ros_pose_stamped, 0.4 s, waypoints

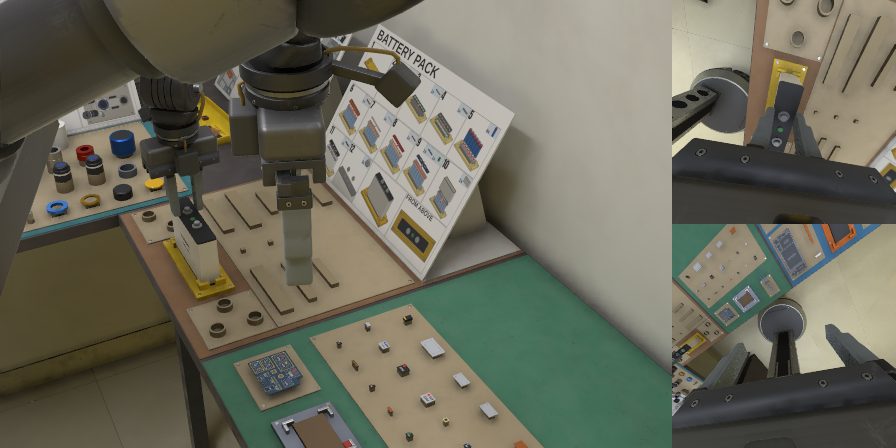R 372 -107 458, 0 0 -100, 0 -100 0, 110. L 224 508 105, 0 0 -100, 93 36 0, 27. Base. Camera 350 -723 868, 8 83 -55, 99 -10 -1
right_pose: {position: {x: 0.3718, y: -0.1067, z: 0.4577}, orientation: {x: 1.000, y: 0.000, z: 0.000, w: 0.000}}
right_gripper: {position: 0.1100}
left_pose: {position: {x: 0.2235, y: 0.5079, z: 0.1054}, orientation: {x: 0.566, y: 0.824, z: 0.001, w: 0.002}}
left_gripper: {position: 0.0271}
base: {forward: 0.0000, left: 0.0000, turn_left: 0.000}

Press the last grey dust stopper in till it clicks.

right_pose: {position: {x: 0.3714, y: -0.1073, z: 0.4573}, orientation: {x: 1.000, y: 0.000, z: 0.000, w: 0.000}}
left_pose: {position: {x: 0.2229, y: 0.5073, z: 0.1120}, orientation: {x: 0.571, y: 0.821, z: -0.001, w: 0.002}}
left_gripper: {position: 0.0305}
base: {forward: 0.0003, left: 0.0001, turn_left: 0.000}
